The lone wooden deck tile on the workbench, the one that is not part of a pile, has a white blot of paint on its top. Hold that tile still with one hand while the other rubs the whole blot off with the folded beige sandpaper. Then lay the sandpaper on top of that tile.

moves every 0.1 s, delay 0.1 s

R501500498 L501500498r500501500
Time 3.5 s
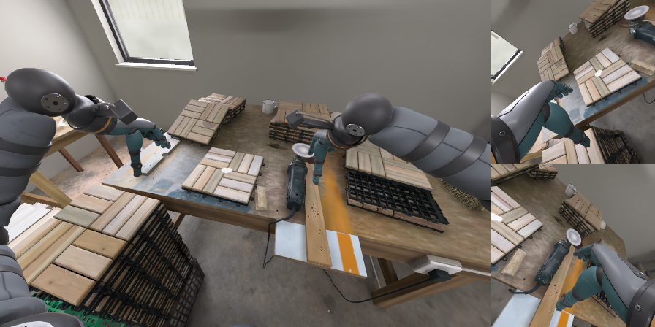C541 R546574338500600500523500597096t515488623i521606624m504606625r487607622l472604602e590541270 L437566338500600500477500403096t515512623i521394624m504394625r487393622l472396602e395559277

L508503500500503500500t500494501i500506501m500506500r500506500l500504502
L518509502500509500500t500489501i500511501m500512500r500512500l500509504
L528515504500513500500t500488501i500512501m500512500r500512500
L534518505500516500500t500488500i500512500m500512500r500512500l500504502
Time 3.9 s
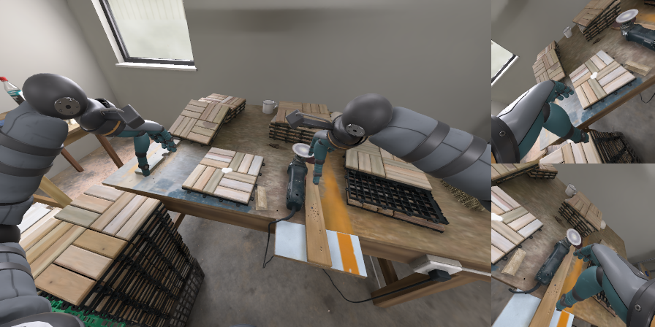C541 R546574338500600500523500597096t515488623i521606624m504606625r487607622l472604602e590541270 L442569339500600500468500405085t515503624i521404626m504403625r487403622l472402605e396561279

R501499499 L537519506501518500500t500488500i500511500m500512500r500512500l501506503
L538520507501518500500t500493500i500504500m500507500r500506500l501509503
L539520507500518500500t500489500i500504500r500505500l501510502
L538520506500518500500t500499500i500502500m500502500l500504501
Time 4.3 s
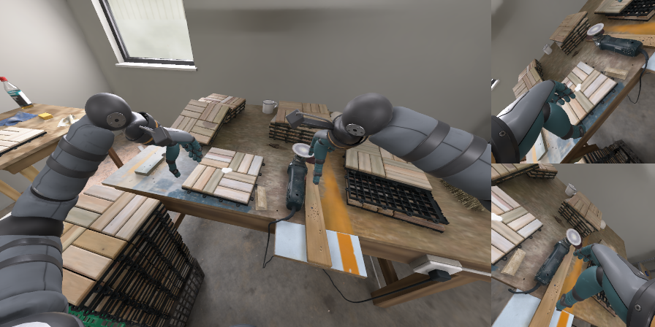C541 R546574338500600500523500597096t515488623i521606624m504606625r487607622l472604602e590541270 L458578342500600500444500417061t515491624i521414626m504415625r488415622l473412609e403568286

L538520506501518500500t500498500i500504500m500504500r500503500l500503500
L538520506501518499500t500490499i500506500
L538520506500518499500t501476496i500512499m500507499
L538520507500518500500t500502500i500499500m500501500
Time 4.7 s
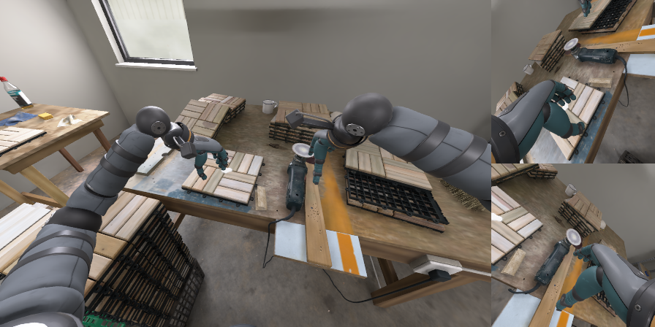C541 R546574338500600500523500597096t515488623i521606624m504606625r487607622l472604602e590541270 L475587345500600500423500436047t515482624i521421626m504419625r488418622l473416609e413574293

L538520507501518500500i500496500m500499500
L538520506501518500500
L537521506500518500500
L535523506500518499500m500499500
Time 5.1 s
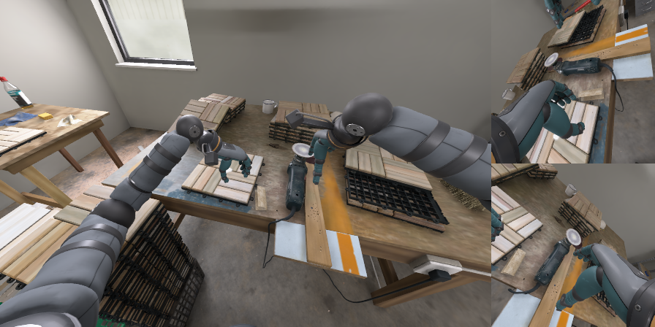C541 R546574338500600500523500597096t515488623i521606624m504606625r487607622l472604602e590541270 L490596348499600500410499457051t515486624i521419625m504419625r488418622l473416609e426578300

L533526506501518499500
L531528505501518500500
L528530504501517500500
L523529503501516499500
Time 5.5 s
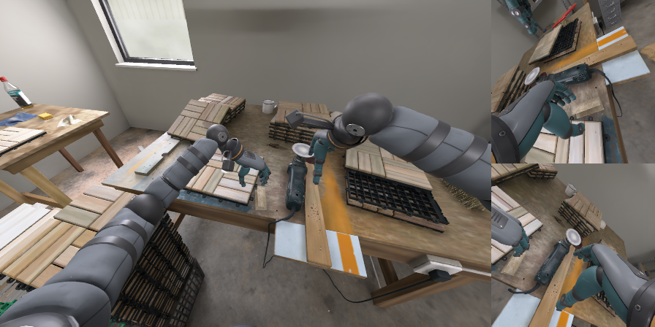C541 R546574338500600500523500597096t515488623i521606624m504606625r487607622l472604602e590541270 L506609352499600499401499487053t515487624i521419625m504419625r488418622l473416609e440579304

L518526503501512499500
L514523502501506500500
L508516500
L503506499
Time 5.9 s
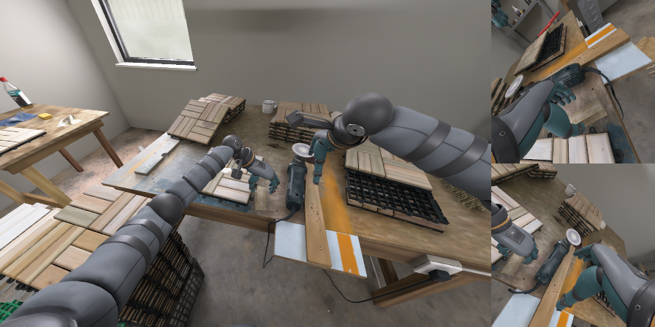C541 R546574338500600500523500597096t515488623i521606624m504606625r487607622l472604602e590541270 L514620353500600500400500502053t515487624i521419625m504418625r488418622l473416609e451580305

hold
R499500499
hold
hold
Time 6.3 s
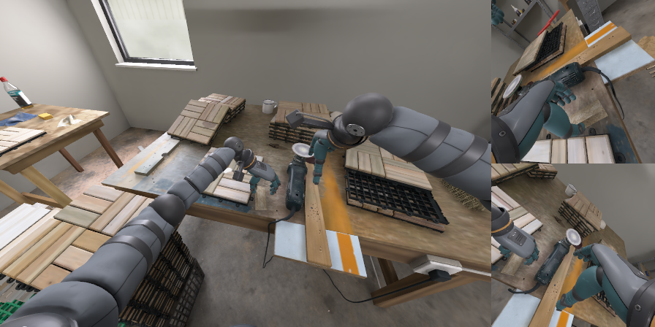C541 R546574338500600500523500597096t515488623i521606624m504606625r487607622l472604602e590541270 L515621353500600500400500502053t515487624i521419625m504418625r488418622l473416609e452580304

hold
L499499498
L498499497
hold
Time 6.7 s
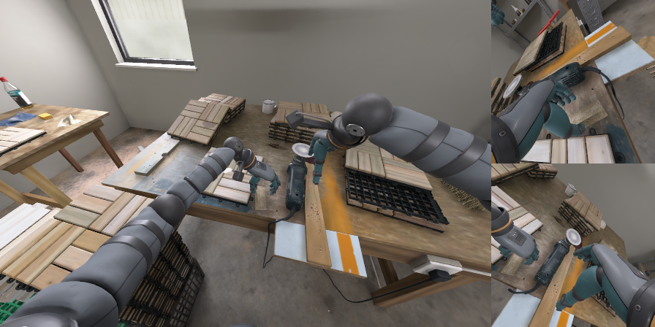C541 R546574338500600500523500597096t515488623i521606624m504606625r487607622l472604602e590541270 L514621353500600501400500502053t515487624i521419625m504418625r488418622l473416609e452580304

hold
L500500499t500499500
L499506498t500495500i500505500m500505500r500505500l500504500
L497513497
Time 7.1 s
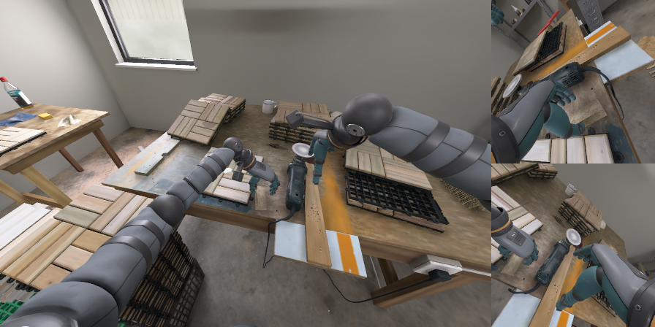C541 R546574338500600500523500597096t515488623i521606624m504606625r487607622l472604602e590541270 L514621353500600500400500502053t515487624i521419625m504419625r488418622l473417609e451581304

L497515497500499500500t500495500i500505500m500505500r500505500l500504500
L500513498t500496500i500505500m500505500r500505500l500504500
L502511498500500500500t500496500i500505500m500505500r500505500l500504500
L503508499t500496500i500505500m500505500r500505500l500504500
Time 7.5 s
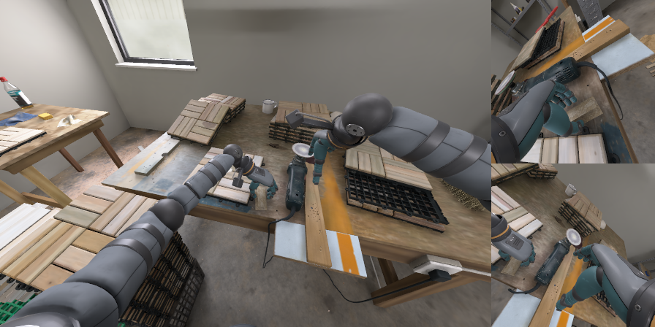C541 R546574338500600500523500597096t515488623i521606624m504606625r487607622l472604602e590541270 L514628353500600500400500501040t515481624i521427625m504426625r488425622l473423609e451583303

L503504499t500496500i500505500m500505500r500505500l500504500
L502501498t500496500i500505500m500505500r500505500l500504500
Lt500496500i500505500m500505500r500505500l500505500
L501499498t500496500i500505500m500505500r500505500l500505500
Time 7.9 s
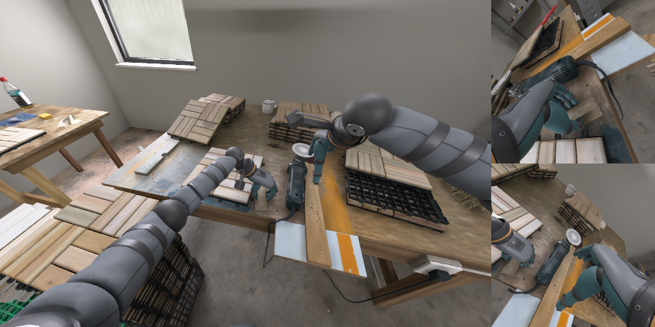C541 R546574338500600500523500597096t515488623i521606624m504606625r487607622l472604602e590541270 L515630353500600500400500501028t515476624i521433626m504432625r488432622l473428609e453584303

L501499499t500495500i500506500m500505500r500505500l500505500
L501499499t500495500i500506500m500505500r500505500l500505500
L501499499t500495500i500506500m500505500r500505500l500505500
L501499498t499495500i500506500m500505500r500505500l500505500
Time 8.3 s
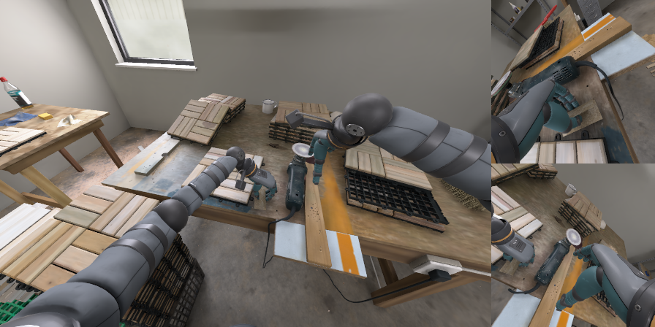C541 R546574338500600500523500597096t515488623i521606624m504606625r487607622l472604602e590541270 L516630353500600500400500501016t516470625i521440626m504439625r488438622l472434609e454583303

L501499498t499495500i500506500m500505500r500505500l500505500
L501500499t500495500i500506500m500505500r500505500l500505500
L501499499t500495500i500507499m500505500r500505500l500505500
L501499498t500495500i500507499m500505500r500506500l500505500
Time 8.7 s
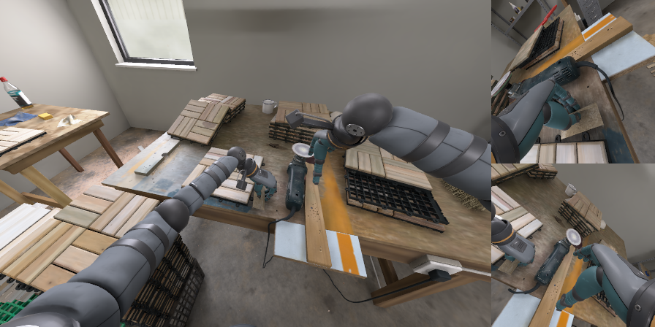C541 R546574338500600500523500597096t515488623i521606624m504606625r487607622l472604602e590541270 L517630353500600500400500501003t515464625i521447626m504445625r488445622l472441609e454583303

Lt500495500m500505500r500506500l500506500
Lt500494500m500505500r500506500l500506500
Lt500492499m500505500l500506500
Lt502482494i499509497m500504498
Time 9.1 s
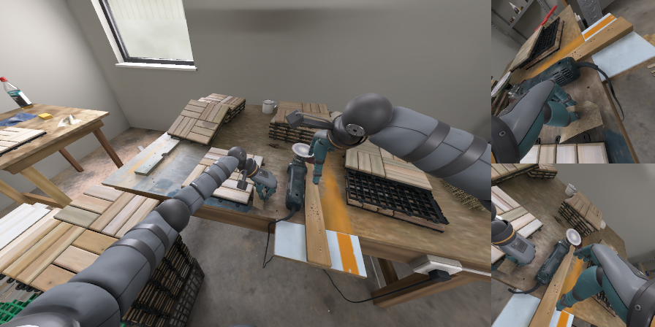C541 R546574338500600500523500597096t515488623i521606624m504606625r487607622l472604602e590541270 L517630353500600500400500501000t514463626i521450625m504451626r487452622l472448610e454583303

Lt504468485i498517492m501507495
Lt506458477i497523488m501510493
hold
Lt506460478
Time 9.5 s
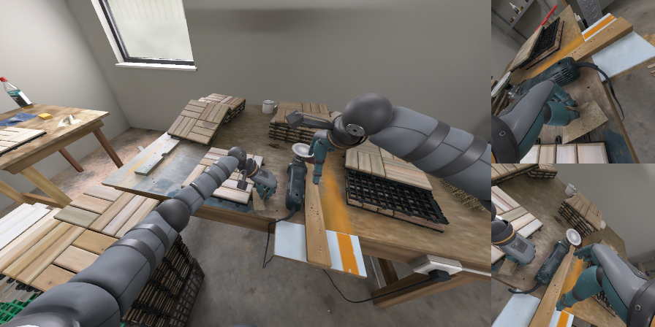C541 R546574338500600500523500597096t515488623i521606624m504606625r487607622l472604602e590541270 L517630353500600500400500501000t514460625i521450626m505452625r488453622l472451609e454583303

hold
hold
hold
hold
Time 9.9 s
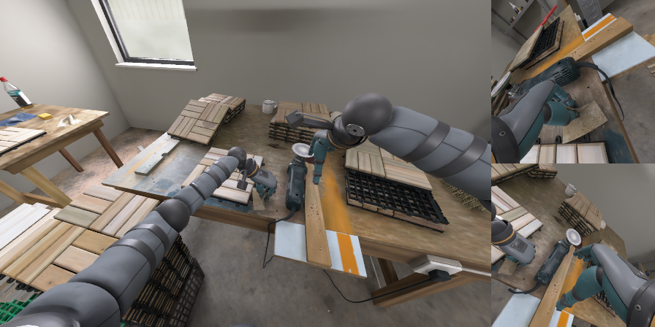C541 R546574338500600500523500597096t515488623i521606624m504606625r487607622l472604602e590541270 L517630353500600500400500501000t514460625i521450626m505452625r488453622l472451609e454583303

hold
hold
hold
Rt500504501i500497501m500496500r500496500l500497502 L499489499
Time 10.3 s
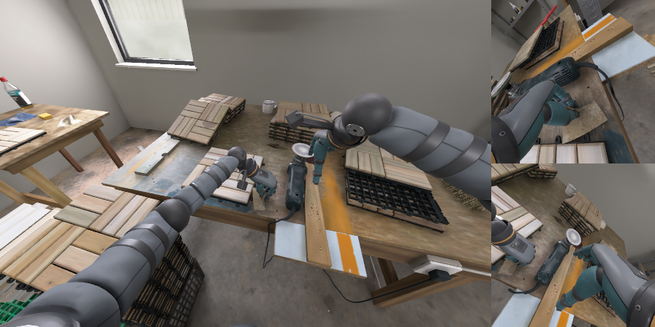C541 R546574338500600500523500597096t515488623i521606624m504606625r487607622l472604602e590541270 L517630353500600500400500501000t514460625i521450626m505452625r488453622l472451609e454583303

Rt500509501i500491501m500491500r500491500l500493504 L499478499
Rt500511501i500489501m500488500r500488500l500491504 L499472499501497499500
Rt500513500i500488500m500488500r500488500l501491504 L497471499502493497500
Rt500512500i500489500m500488500r500488500l501492503 L493472503504489496500
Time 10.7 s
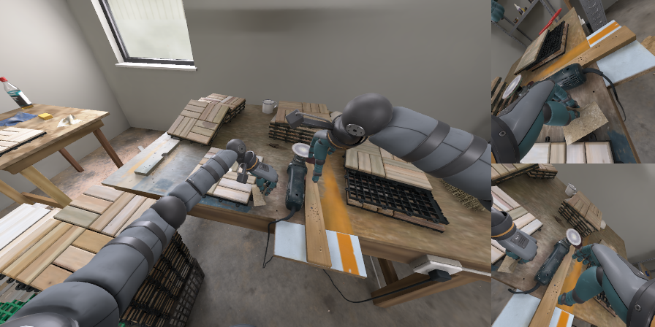C541 R546574338500600500523500597081t515499624i521595626m504595625r488595622l472596607e590541270 L517620353501600501400501498000t514460625i521450626m505452625r488453622l472451609e453581304

R498500500t500511500i500489500m500489500r500489500l500491502 L488475509505485495500
R490506507502499503500t500510500i500495500m500497500r500494500 L484483514505484494500
R481514516503498507500t500502500i500500499m500499500r500499500l500498500 L481490518505484494500
R474519523503497509500t500504500i500498500m500498500r500499500l500499500 L479496519505484494500
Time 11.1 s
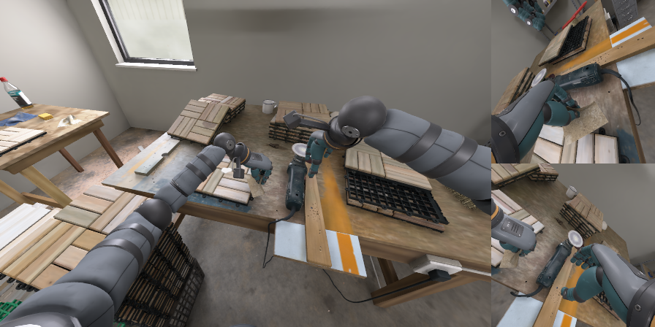C541 R543576341497600501522499597057t515512624i521584626m504585625r488584622l472586609e589542271 L512611359508599510403510476000t514460625i521450626m505452625r488453622l472451609e444583303

R470522526504497510500t501515498i500491499m500494499 L479498520505485494500
R468523527505497510500t500502500i500498500m500499500 L479500520505485494500
R468523528506496511500t500494500m500500501 L479500520506484494500
R468524528506496511500m500501501 L479499519506484494500
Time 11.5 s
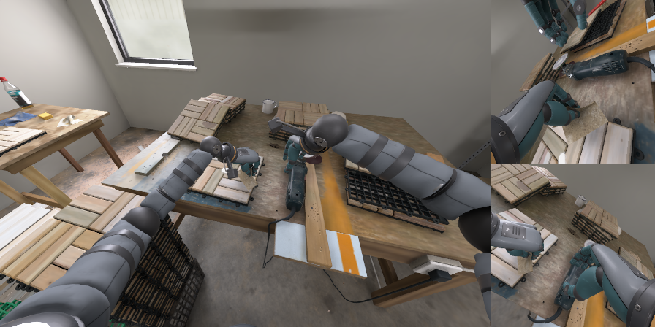C541 R529586353481598506518497598047t515519624i521580625m504582625r488583622l472585609e583549277 L503610368514597520413521455000t514459625i521449626m505452625r488453622l472451609e437586299

R468524528505497511500 L480500519506484494500
R468524528505497511500 L480500520506484494500
R468524529506496511500 L480500520505484494500
R469526528506496511500 L480500520505484495500m500509495
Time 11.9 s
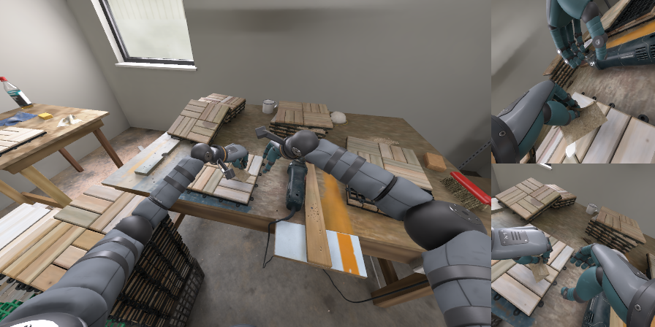C541 R516596365467594511514493599056t515511624i521582625m504582626r488583622l472585609e573558283 L495610377516594530427532440000t515459625i522449626m505452624r488453622l472451609e433589296

R471529525505497511500 L481500519506484495500
R478535519504498509500 L482501519506484494500
R485538512503499505500 L482502519505484494500
R493536505502500502500 L484502517505486495500
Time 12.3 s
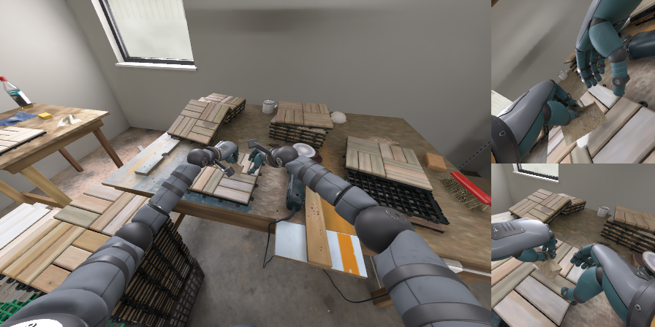C541 R503611377452586515510489599056t515511624i521582625m504582626r488583622l472585609e558567286 L485611388516589543450545426000t515459625i522449626m505453624r488453622l472451609e433592293

R498531501 L485502515505488496500
R501523498 L489503511504490497500
R501515497 L492503508503492498500
R501507497 L496501503
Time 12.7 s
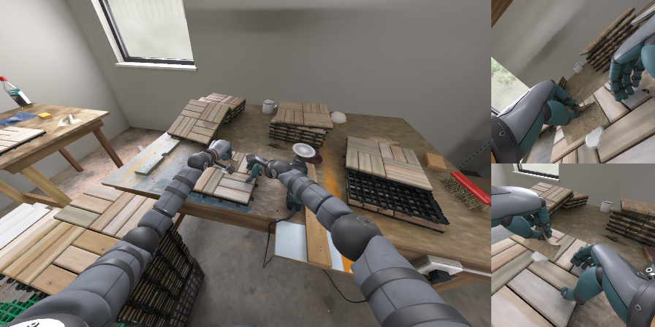C541 R502624379451586516510487599056t515511624i521582625m504582626r488583621l472585609e549573286 L479612395513585551466552421000t515459625i522449626m505453624r488453622l472451609e437595292

hold
Rt499500500 L500500500500499500500
hold
Rr499502501
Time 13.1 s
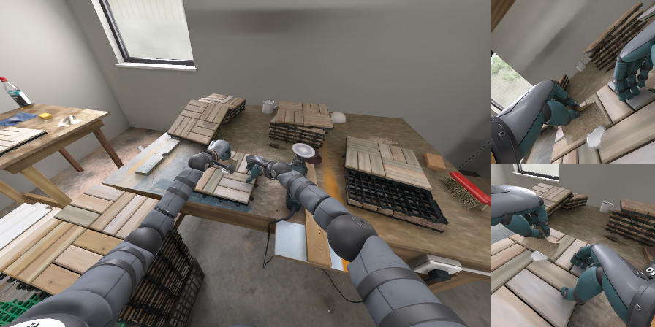C541 R502624380451586516510487599056t516511624i521582625m504582626r488582621l472585609e547573286 L478613396512585552469553421000t515459625i522449626m505453624r488453622l472451609e438596292

Rr498502501
hold
L502499499
hold
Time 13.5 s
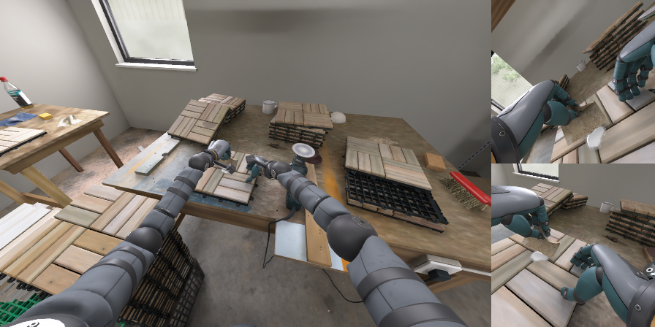C541 R502624380451586517510486599056t515511624i521582625m504582626r488582621l472585609e547573286 L478613397512585552469553421000t515459625i522449626m505453624r488453622l472451609e438596292

Rt499500500r498503501
hold
Rt498501501
hold
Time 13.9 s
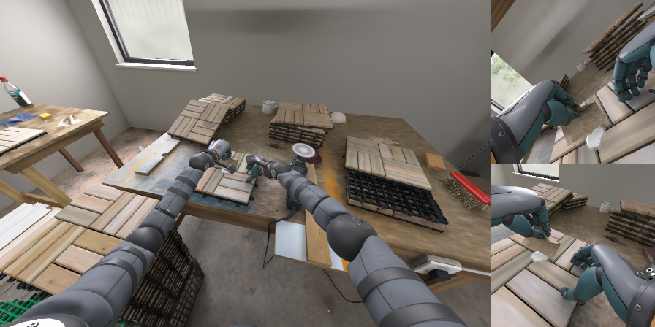C541 R501624380451586517510486599056t515511624i521582625m504582626r488582622l472585609e546573286 L478612397512585552469553421000t515459625i522449626m505453624r488453622l472451609e439596292

Rr498504500 L501506499
Rt499500500 L503518499
Rr499503500 L503523498
L502519498
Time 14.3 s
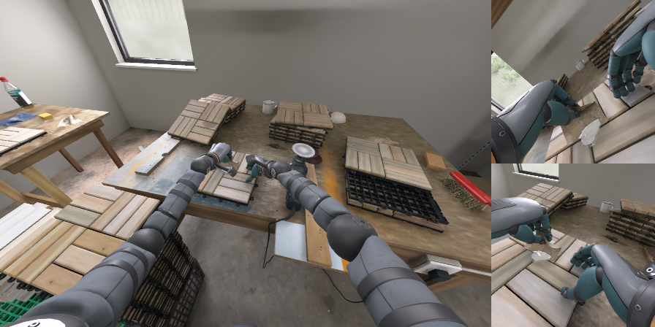C541 R501624380451586516510487599055t515512625i521582625m504582626r487584621l472585609e546573286 L479618397512585551469552421000t515459625i522449626m505453624r488453622l472451609e440596292

L497511498
L491504497
L492500494
L502499490
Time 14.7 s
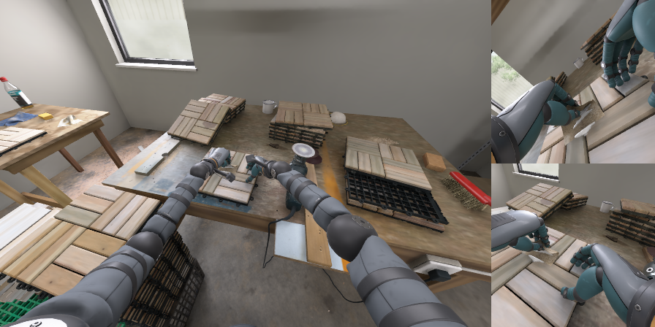C541 R501624380451586516510487599055t515512625i521582625m504582626r487584621l472585609e546573286 L477622396512585552468553421000t515459625i522449626m505453624r488453622l472451609e439598290

Rr500501501 L511500492
L516500499
Rt498499499 L510500505
L499499510
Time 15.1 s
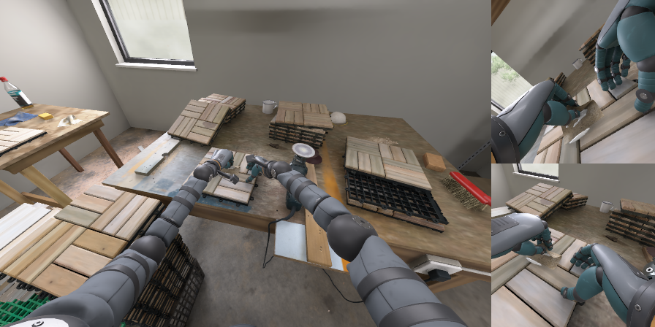C541 R502624380451586516510487599056t516511625i521582625m504582626r488583622l472585609e546573286 L481622394512585552468553421000t515459625i522449626m505453624r488453622l472451609e441600289

L490499507
L485499499
L490500492
Rt498501500 L502500488
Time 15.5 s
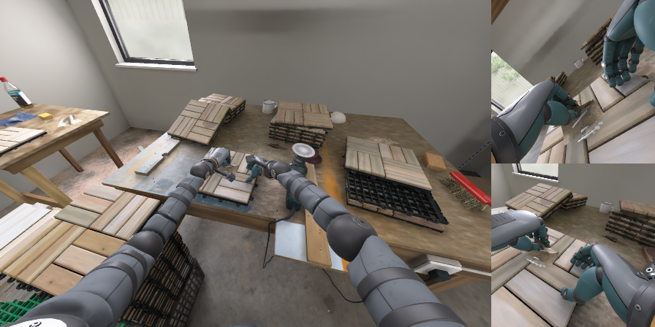C541 R502624380451586517510486599056t515511624i521582625m504582626r488583622l472585609e546573286 L477622396512585552468553421000t515459625i522449626m505453624r488453622l472451609e439597291

L512500491
Rr499502501 L516500499
L510500506
L499500510
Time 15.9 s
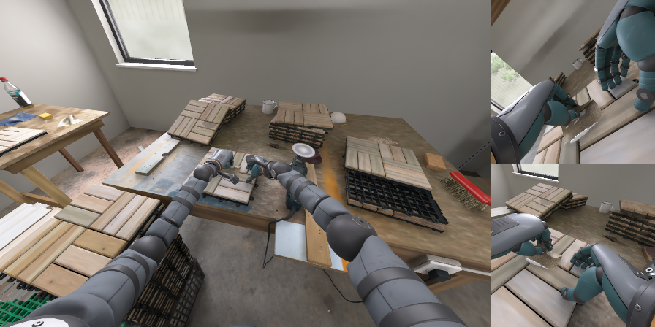C541 R502624380451586517510486599056t515511624i521582625m504582626r488583622l472585609e546573286 L481623394512585552469553421000t515459625i522449626m505453624r488453622l472451609e441600289

Rt497501500r498502500 L490499507
Rt497501500 L485499499
Rt497502501 L490500492
L502500488
